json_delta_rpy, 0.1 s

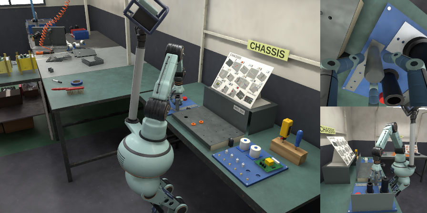R 340 403 70, 0 0 -100, -2 100 0, 41, tips 0 -28 146, 25 14 146, -25 14 146. Base. Camera -599 -1187 961, 40 80 -45, 90 -44 0

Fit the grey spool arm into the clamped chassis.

{"arm": {"grip": 0.23, "thumb": {"thumb_x": 0.0, "thumb_y": 1.0, "thumb_z": 0.0}, "index": {"index_x": -0.9, "index_y": -0.5, "index_z": 0.0}, "middle": {"middle_x": 1.0, "middle_y": -0.5, "middle_z": 0.0}}}
